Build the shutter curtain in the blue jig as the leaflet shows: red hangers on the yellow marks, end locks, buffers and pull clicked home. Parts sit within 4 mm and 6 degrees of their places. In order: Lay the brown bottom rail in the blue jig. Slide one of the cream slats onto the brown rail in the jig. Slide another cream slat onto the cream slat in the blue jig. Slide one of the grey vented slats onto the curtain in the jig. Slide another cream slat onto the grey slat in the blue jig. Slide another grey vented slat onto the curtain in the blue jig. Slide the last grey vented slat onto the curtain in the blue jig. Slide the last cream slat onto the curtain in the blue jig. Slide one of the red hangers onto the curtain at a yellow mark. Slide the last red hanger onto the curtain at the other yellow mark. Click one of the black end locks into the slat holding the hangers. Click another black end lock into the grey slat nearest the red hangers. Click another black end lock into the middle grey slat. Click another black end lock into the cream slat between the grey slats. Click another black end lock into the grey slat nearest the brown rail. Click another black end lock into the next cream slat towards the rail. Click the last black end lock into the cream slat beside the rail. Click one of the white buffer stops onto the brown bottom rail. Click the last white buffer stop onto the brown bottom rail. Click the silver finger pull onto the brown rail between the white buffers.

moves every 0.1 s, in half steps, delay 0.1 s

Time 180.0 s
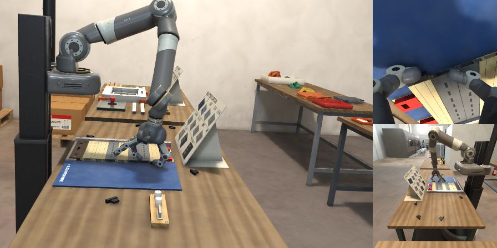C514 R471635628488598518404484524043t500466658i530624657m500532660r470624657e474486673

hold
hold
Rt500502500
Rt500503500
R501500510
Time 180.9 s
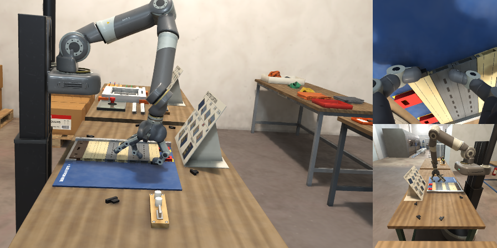C514 R471632628488598518404483524042t500467658i530624657m500532660r470624657e473485673

R503462530500488500500t500499500
R504472559500480500500
R505476587500472498500
R506476608500464498500
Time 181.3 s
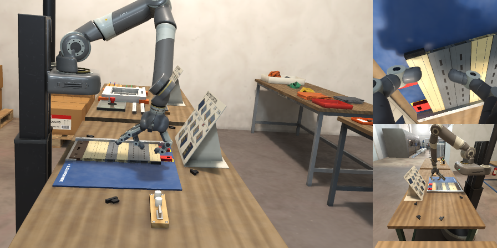C514 R472624637486598516402484513042t500466658i530624657m500532660r470624657e468477680

R505478618500462500500
R504482621500460500500
R504486621501460498500
R500490622501460498500
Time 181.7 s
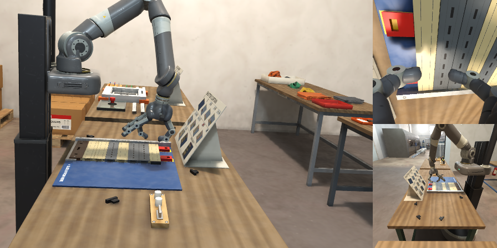C514 R473619664484598511403486483043t500466658i530624657m500532660r470624657e456469698

R499492620501458498500
R500494622501458498500
R500496622502458500500
R502494621502456500500
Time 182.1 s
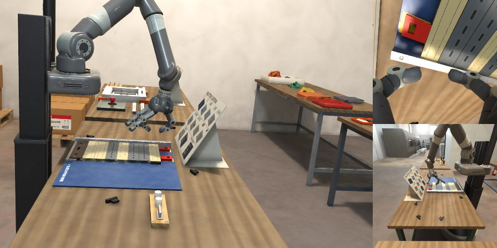C514 R473618691482598506413487452043t500466658i530624657m500532660r470624657e442466712

R501496619501454498500
R501496619503454497500
R502496621504452499500
R502498621504450499500
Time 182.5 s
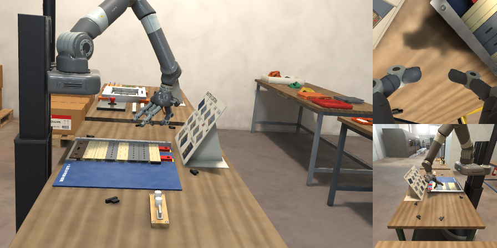C514 R473617718482598501436489424043t500466658i530624657m500532660r470624657e431466723

R506500620503446497500
R506498622504444499500
R509500619504440499500
R512502621504436499500
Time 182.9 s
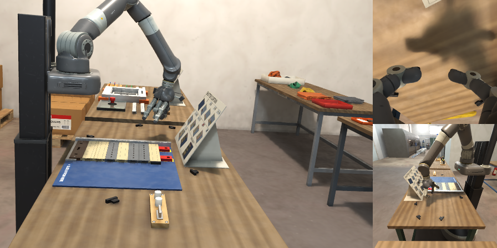C514 R474616745484599495474491404043t500466658i530624657m500532660r470624657e425471732

R518506619504430499500
R523510618504424499500
R535516613504418501500
R543522605504416501500
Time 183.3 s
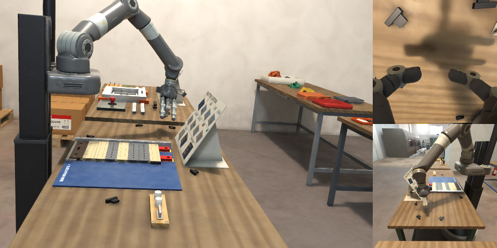C514 R479618772488599489530493405043t500466658i530624657m500532660r470624657e425482739

R549528587504422501500
R548528566504432501500
R538522544504450499500
R525516527504470499500
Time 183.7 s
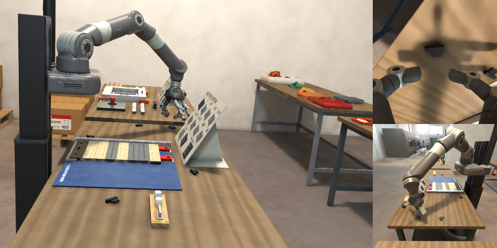C514 R489624790494599485577495437043t500466658i530624657m500532660r470624657e432499744

R513508511502486500500
hold
hold
R500498498502502500500
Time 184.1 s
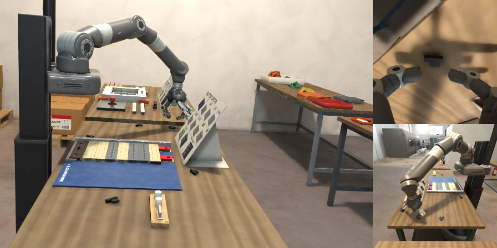C514 R492625792496599485583495445043t500466658i530624657m500532660r470624657e435504744

hold
R500500500
R500502500
R500514498
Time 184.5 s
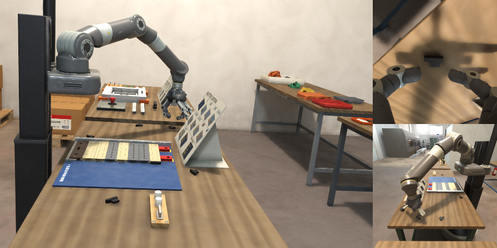C514 R492625792496599486583495444043t500466658i530624657m500532660r470624657e434504744

R500526498500502500500
R500538498500504500500
R500542500
R500536500
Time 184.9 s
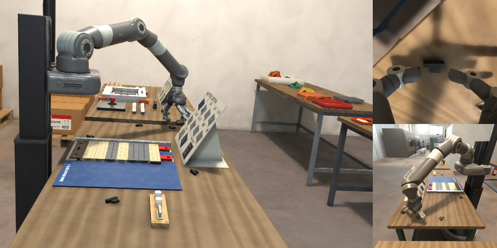C514 R492632792496599485582495443043t500466658i530624657m500532660r470624657e435507745

R500524500
R498510500
hold
hold
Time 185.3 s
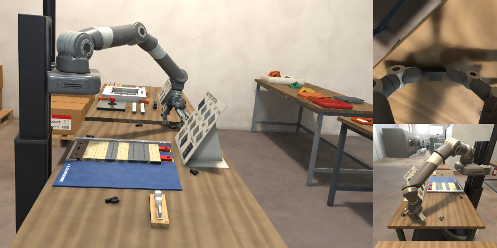C514 R492636792496599486582495443043t500466658i530624657m500532660r470624657e436512745

hold
Rt500509500m500492500
Rt500502500i500500501m500499500
Rt500502500i500498502m500498500r500496504
Rt500498500i500500501r500501500
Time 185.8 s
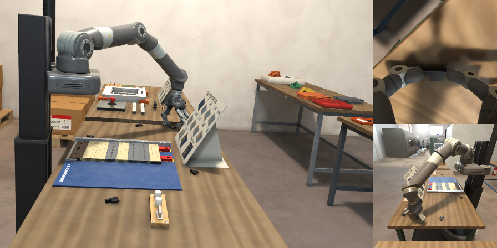C514 R491636792496599486582495443035t500470658i530625656m500528660r470624657e436512745

Rt500500499i500498502m500497499r500498502
Rt500502500i500503497m500497500r500501498
Rt500505500m500496500
Rm500496501
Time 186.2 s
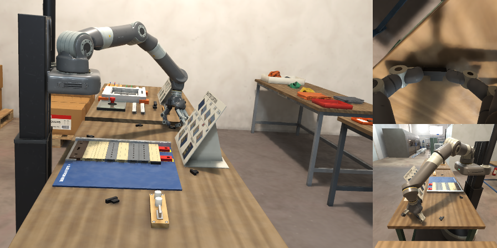C514 R491636792496599486582495443034t500470657i530622659m500527659r470622659e436512745

Rt500500499i500502498m500498499r500503497
R501502498t500500499i500500499r500502498
Ri500499501r500501499
Ri500499500r500500499
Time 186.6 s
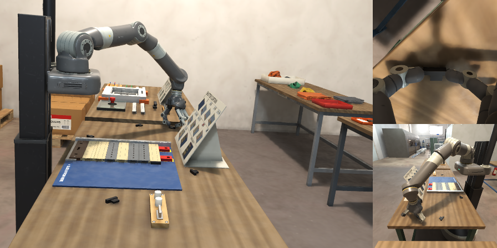C514 R492636792496599486582495443033t500470658i530620661m500527660r470619662e436512745

Ri500501499r500501499
hold
Ri500495503r500503498
hold
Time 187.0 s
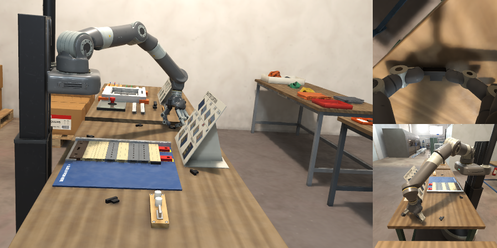C514 R492636792496599486582495443034t500470658i530619662m500527660r470615665e436512745

hold
hold
R500494500
R500480500
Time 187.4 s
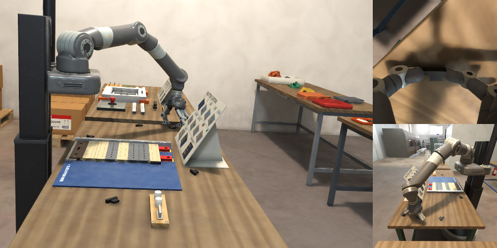C514 R492636792496599486582495443034t500470658i530613666m500527660r470618663e436512745

R494466493500508500500
R485460483500520500500
R473456468500538500500
R460450448500560500500
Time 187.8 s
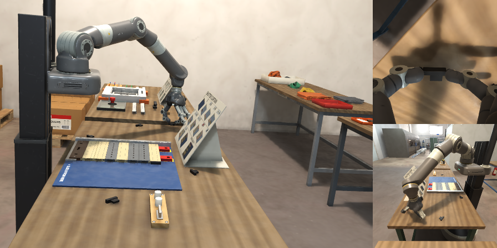C514 R490630790495599486577495437034t500470658i530613666m500527660r470618663e434505744

R454450425500572500500
R455458404499576502500
R463470388499574502500
R472484379498566500500
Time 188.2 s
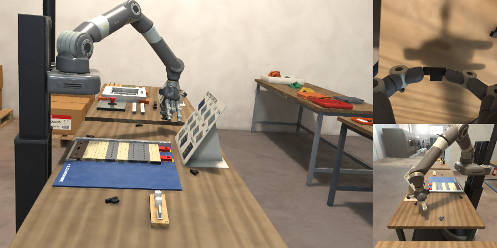C514 R480620775489599491536496407034t500470658i530613666m500527660r470618663e428485740

R479494377498560500500
R488500377499554502500
R491502374499550502500
R493504374499548502500
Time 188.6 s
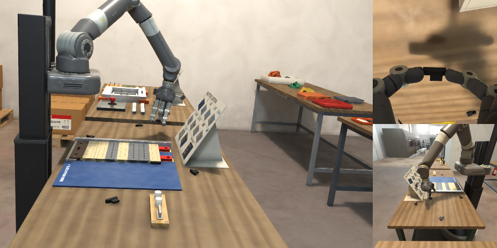C514 R476618748486599498488496401033t500470658i530613666m500527660r470618663e427471731

R494502376498548500500
R494502376498548500500
R494502376498546500500
R495500375500544500500
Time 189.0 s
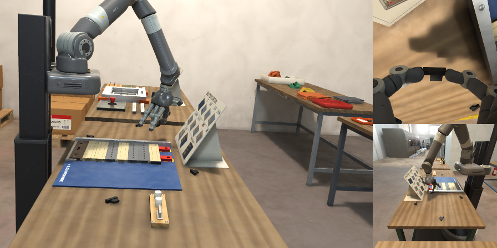C514 R474619720486599503452496413033t500470658i530613666m500527660r470618663e434465720

R495500375500544500500
R495502375499544502500
R495502375499542502500
R494502378498540500500
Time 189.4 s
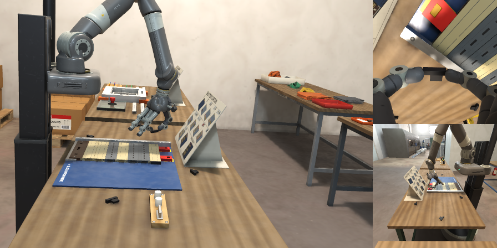C514 R473619692487599508424496435034t500470658i530613666m500527660r470618663e443462706

R494502376500538500500
R495504375500536500500
R494510378498534500500
R494514378498530500500
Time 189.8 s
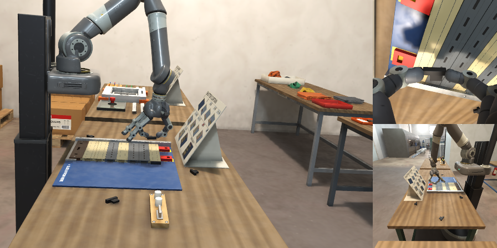C514 R472619664490599512408496460033t500470658i530613666m500527660r470618663e453462690

R494518380498526500500
R494522378498522500500
R494526386500518500500
R492528403500512500500
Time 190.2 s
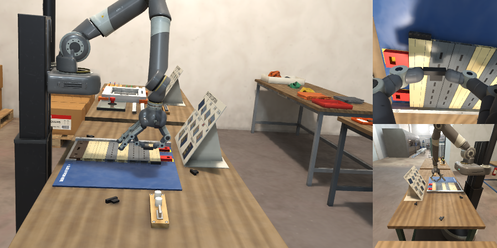C514 R470624637492599513402495480033t500470658i530613666m500527660r470618663e463468673

R493530432498508499500
R496536468498504499500
R499536494
R498528509
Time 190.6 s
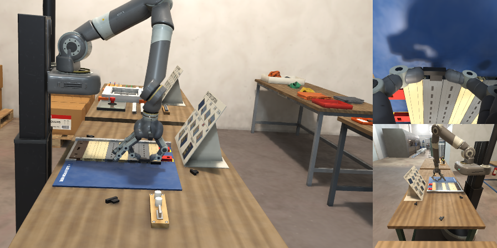C514 R469631621493599514401495487034t500470658i530613666m500527660r470618663e469477660

R499514513
hold
R500502502500502500500
R500502500
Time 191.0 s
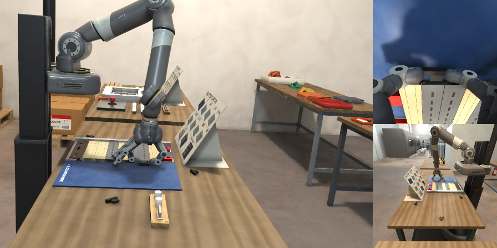C514 R469635623493599513401495487034t500470657i530613666m500527660r470618663e471479660

hold
R501502504
R502502510500498500500
R503502514
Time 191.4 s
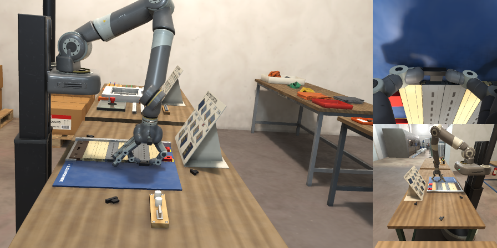C514 R469635623493599513401495488034t500470657i530613666m500527659r470618663e471479660

R501502514
R499502511
hold
hold
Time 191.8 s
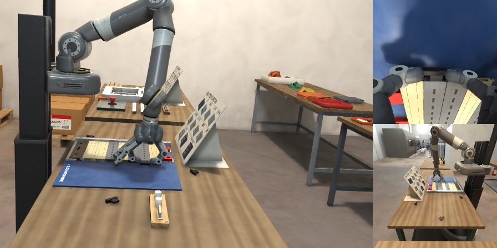C514 R469635625493599513401495487034t500470657i530613666m500527659r470618663e471479662

hold
Rm500499500
R499502502m500499500
Rt500498500m500502500
R500502500t500497500m500503500
R501500489t500496500m500504500
R502498477
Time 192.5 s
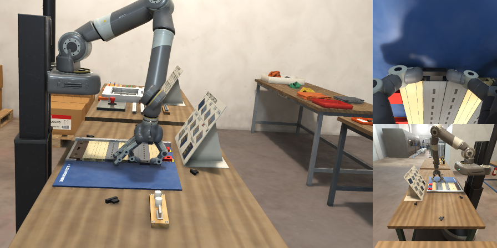C514 R469635625493599513401495487037t500468657i530613666m500529659r470618663e471479662

R497496478500506502500i500505497r500503497
R490498486501514504500i500508494r500505496
R479500497500526508500t500499501i500508494m500501501r500505495
R468500506499538513500i500506495r500504496
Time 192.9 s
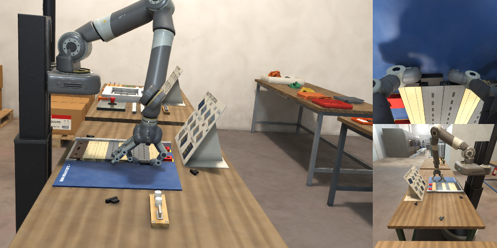C514 R468635621492599514400493495042t500466657i530619662m500531659r470621660e471480660

R465500509501540512500i500504497
R469502510502534510500i500503498
R480502511501520506500r500501499
R492500517501508504500
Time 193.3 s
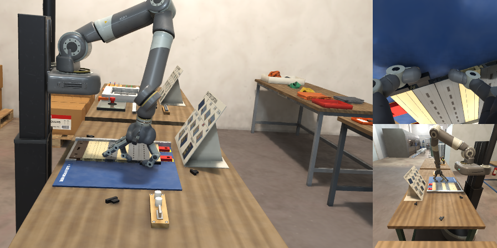C514 R461635623488598518404485522043t500466658i530625657m500532660r470624657e473482662

R497500521
R497500519
R496500516
R497500513
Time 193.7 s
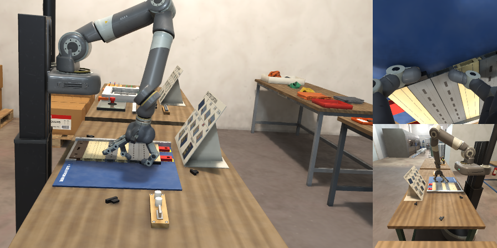C514 R460635627488598518404484524043t500465658i530624658m500532660r470624657e472482665

R499500513
hold
Rt500502499
Rt500503499
R500500508
R502494500
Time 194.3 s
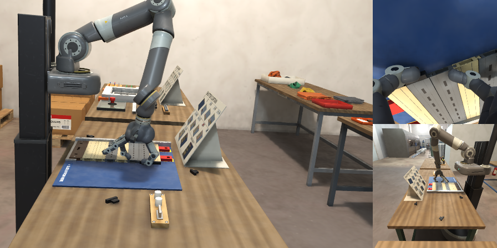C514 R459635628488598518405484525045t500464658i530624658m500532660r470624657e472482665

R504484491t500504499
R505464488500494500500
R508448492500490500500t500501500
R522444497500476498500t500499501
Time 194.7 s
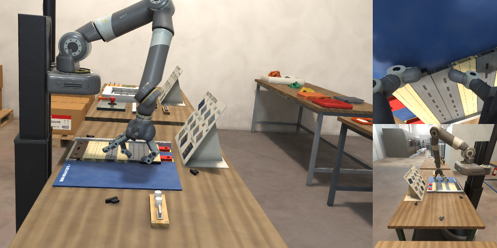C514 R460630626487598518404483523042t500467657i530624658m500532660r470624657e471479666

R537450501500460498500
R548468500500450500500t500499500
R552484501500444500500t500499500
R561496503500434498500
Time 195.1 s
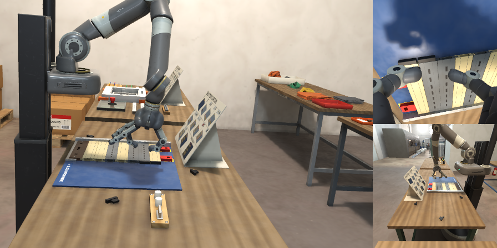C514 R467620626484598514401485496042t500467658i530624658m500532660r470624657e465471671

R565500502500428498500
R552502503501442498500
R535502501501464498500
R516500500500484498500
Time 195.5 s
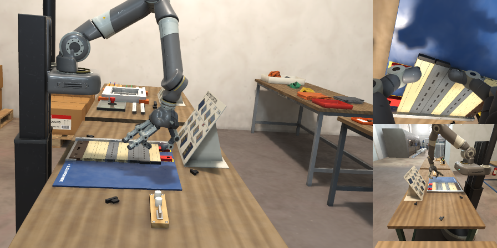C514 R480619626481598505415486449043t500466658i530624658m500532660r470624657e466472675

hold
R500500500500500500500
R500500500
hold
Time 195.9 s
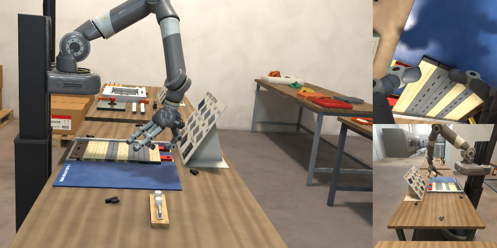C514 R482619626481598504419486443043t500466658i530624658m500532660r470624657e466473675

hold
B499500505
B497500513
B495500522
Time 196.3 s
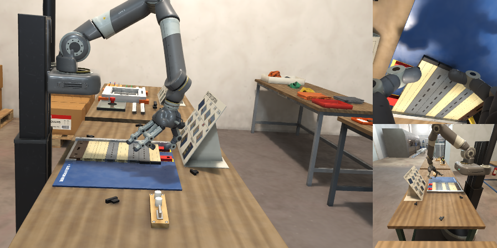C514 R482619627481598504419486443043t500466658i530624658m500532660r470624657e466473675

B494500531
B492500540
R500500502 B490500548
B489499555
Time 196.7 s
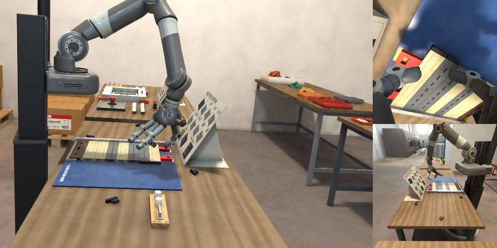C514 R482620636480598502425486436043t500466658i530624658m500532660r470624657e461473683

B488499561
B486499566
B485499571
R498498500 B484499574
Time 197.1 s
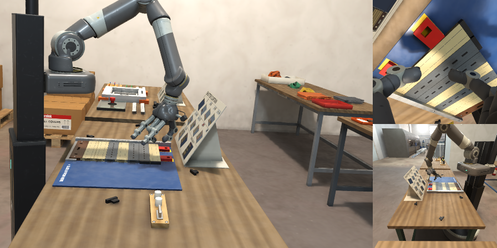C514 R480620656480598498438486423043t500466658i530624658m500532660r470624657e450473698

B484499577
R500500500 B484499579
B484499579
B483499578
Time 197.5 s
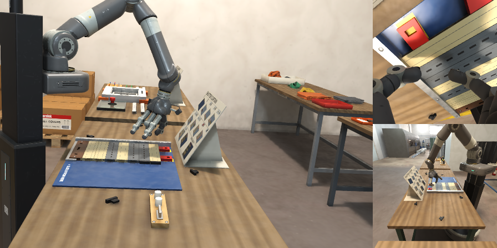C514 R471619679481598494458486410043t500466658i530624658m500532660r470624657e432473713

B484499577
B485499575
B485499571
B486499566
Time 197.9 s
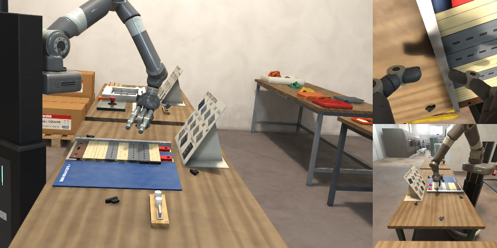C514 R456619700483598489481486403043t500466658i530624658m500532660r470624657e411473723

B487499560
B489499553
B491499545
B492499537
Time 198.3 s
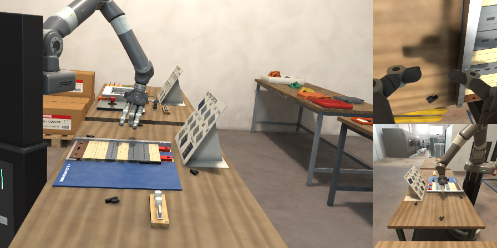C514 R442619713486598486500486401043t500466658i530624658m500532660r470624657e392473727

R501500499 B493500529
B496500521
B498500512
hold
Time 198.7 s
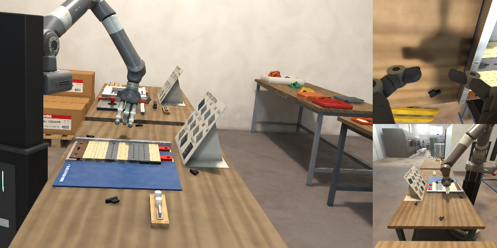C514 R434619718487598485509486401043t500466658i530624658m500532660r470624657e383473728

R501500499
hold
hold
hold
